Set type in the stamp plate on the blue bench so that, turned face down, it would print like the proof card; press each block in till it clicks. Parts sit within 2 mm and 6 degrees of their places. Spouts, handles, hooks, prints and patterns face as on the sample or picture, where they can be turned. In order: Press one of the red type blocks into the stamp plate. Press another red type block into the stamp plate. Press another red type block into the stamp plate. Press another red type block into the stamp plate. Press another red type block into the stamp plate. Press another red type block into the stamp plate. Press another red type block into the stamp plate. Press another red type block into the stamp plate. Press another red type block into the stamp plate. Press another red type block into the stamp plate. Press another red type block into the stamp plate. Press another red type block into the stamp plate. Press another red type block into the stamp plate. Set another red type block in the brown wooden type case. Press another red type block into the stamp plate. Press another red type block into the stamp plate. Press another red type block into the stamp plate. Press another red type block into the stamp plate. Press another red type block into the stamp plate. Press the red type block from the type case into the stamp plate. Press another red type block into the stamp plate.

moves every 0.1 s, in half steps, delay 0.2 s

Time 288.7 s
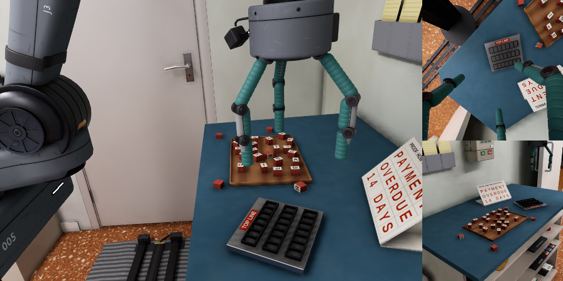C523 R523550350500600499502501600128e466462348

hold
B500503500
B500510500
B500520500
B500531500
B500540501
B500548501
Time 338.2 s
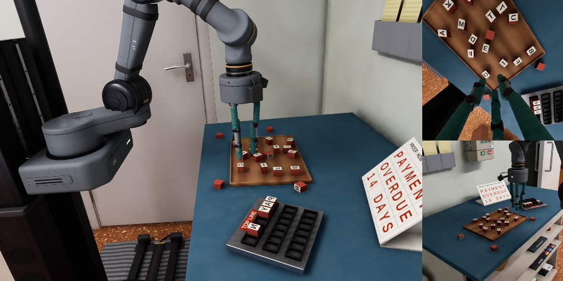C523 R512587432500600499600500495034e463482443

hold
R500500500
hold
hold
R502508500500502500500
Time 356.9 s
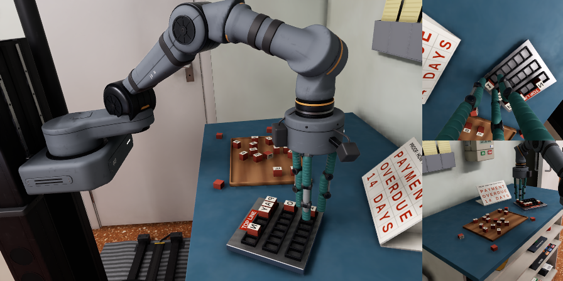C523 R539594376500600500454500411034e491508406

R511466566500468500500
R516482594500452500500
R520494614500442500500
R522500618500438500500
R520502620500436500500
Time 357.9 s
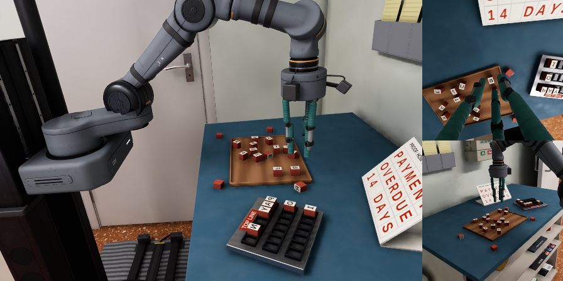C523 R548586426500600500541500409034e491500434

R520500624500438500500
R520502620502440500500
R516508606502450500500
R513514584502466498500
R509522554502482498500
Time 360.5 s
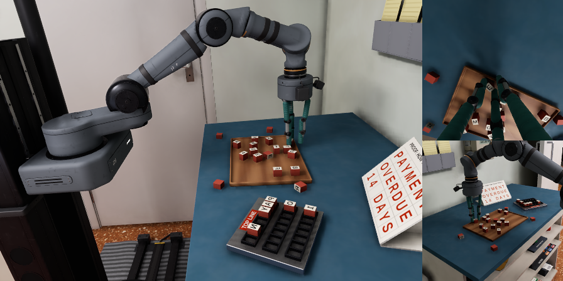C523 R555599470500600500591500458026e499511458

hold
hold
R500486500
R500468498
R496452490500502500500
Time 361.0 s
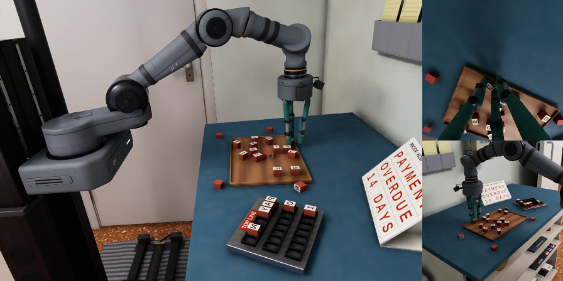C523 R555599470500600500591500458025e499511458

R492446476500508500500
R485456448500522502500
R477470418500538502500
R472484394500550502500e471468454
R466492385500556502500
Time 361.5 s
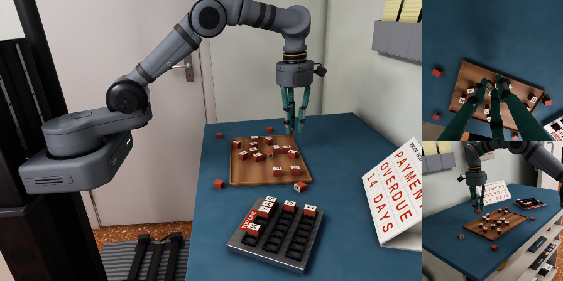C523 R552587461500600500585500448025e495505455

R464496385498560502500
R464496383498560502500
R464496381498560502500
R464496381498560500500
R464496383500560500500
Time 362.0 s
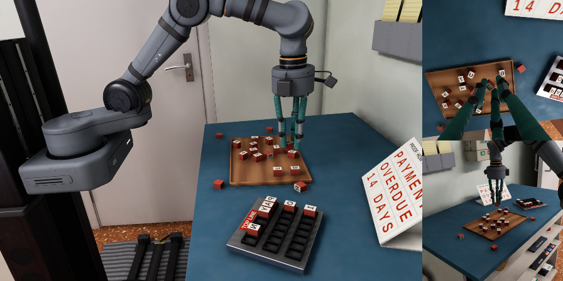C523 R543585430500600500545500411025e488497440

R464496385500560502500
R464496385500558502500
R464496385498558500500
R466496387498558500500
R466500393498556502500
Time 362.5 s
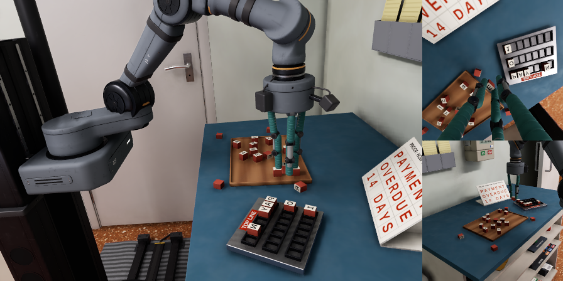C523 R533584397500600501490501401025e483495424

R471514412500542502500
R481526432500526500500
R491532462498512500500
R496530486498504500500
R498520498
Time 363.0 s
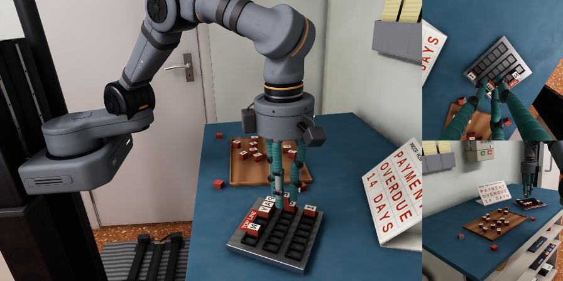C523 R526587373500600501452500412025e481498408

hold
hold
hold
R502508502
R502516500
R500520500
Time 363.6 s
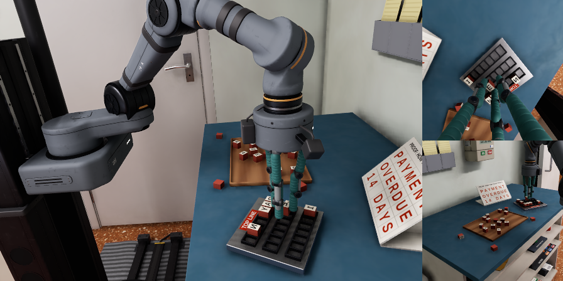C523 R525591372500600500452500412025e482499407

R500518500
R500514500
R500512500
hold
R500502500
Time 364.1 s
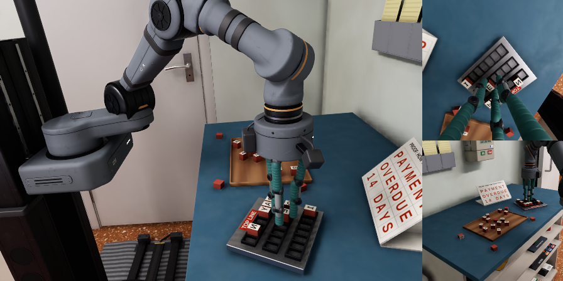C523 R526595373500600500452500412025e483501407

hold
hold
R500510500
R500520500
R500522500
R500526500
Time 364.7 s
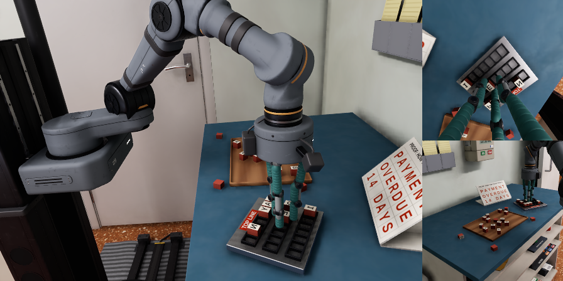C523 R526597373500600500452500412025e483502407

R500528500
hold
hold
R500518500
R500508500
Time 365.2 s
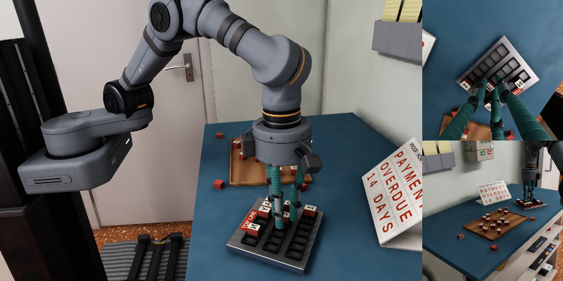C523 R526597373501600500452501412025e483502406

R500500500
R500496500
hold
hold
hold
hold
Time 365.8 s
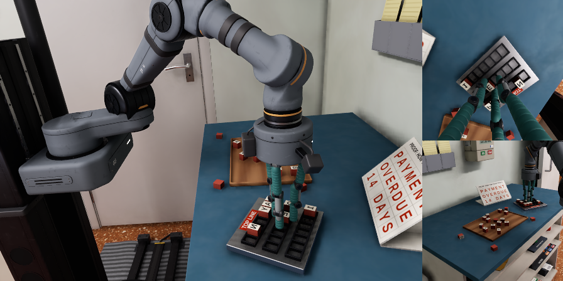C523 R526597373500600500452500412025e483502407

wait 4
R500496500500498500500
hold
R500496500500500500510
R500496500500500500508
hold
hold
R500496500
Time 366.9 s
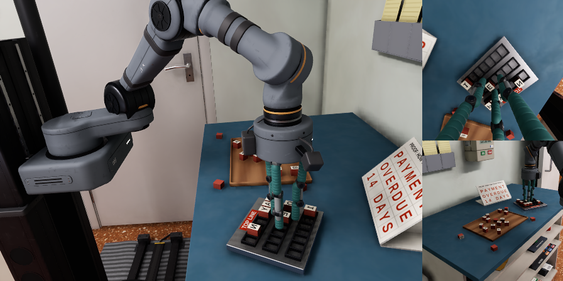C523 R526596373501600499452500412034e483501407

R500482500
R500470504500496500500
R504460514502486500500
R512458526500472500500
R517468542500450500500
